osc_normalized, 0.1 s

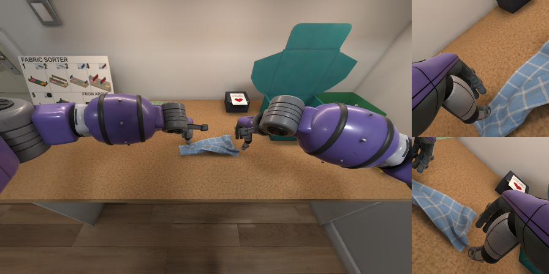R 527 -131 88, 1 1 -100, 99 17 1, 36, tips 15 22 124, 21 73 125, 4 72 125, -13 73 122. L 580 70 44, 1 0 -100, -100 0 -1, 21, tips 15 -29 124, 21 -65 125, 4 -65 125, -12 -65 122. Base. Head 0 46. Camera 186 0 463, 70 0 -72, 0 -100 0

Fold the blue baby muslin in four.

[0.000, 0.000, 0.000, 0.000, 0.000, 0.000, 0.26, 0.000, 0.000, 0.000, 0.000, 0.000, 0.000, 0.000, 0.000, 0.000, 0.000, 0.000, 0.000, -0.009, -0.050, -0.012, 0.000, 0.042, 0.055, 0.59, 0.000, 0.000, 0.000, 0.000, -0.004, 0.006, 0.000, -0.006, 0.000, 0.000, 0.000, 0.000, 0.000, 0.000, 0.000, 0.000, 0.000]
